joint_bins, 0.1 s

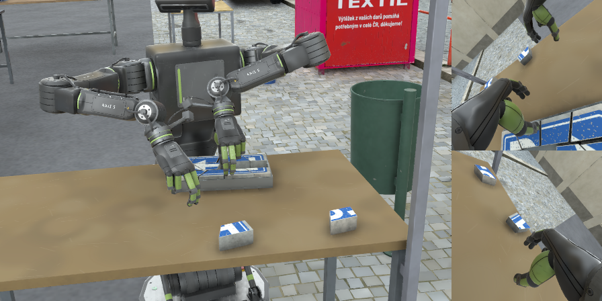R joints 98 51 -100 102 72 -55 39, 557 -195 96, -1 0 -100, 94 33 -2, 66, tips 15 6 125, 24 87 126, 7 87 126, -10 40 66, -21 40 59. L joints 108 13 -108 122 62 -79 109, 401 -27 88, -2 1 -100, -100 9 2, 62, tips 15 -8 125, 24 -85 125, 7 -85 125, -10 -40 66, -22 -39 60. Torso joints 385. Base. Camera 1799 -494 705, -88 30 -36, 33 94 -3

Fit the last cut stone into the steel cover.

128 128 128 128 128 128 128 176 128 128 128 128 128 128 128 128 128 128 128 128 128 128 128 128 128 128 128 128 128 128 164 128 128 128 128 128 128 128 128 128 128 128 128 128 128 128 128 128 129 128
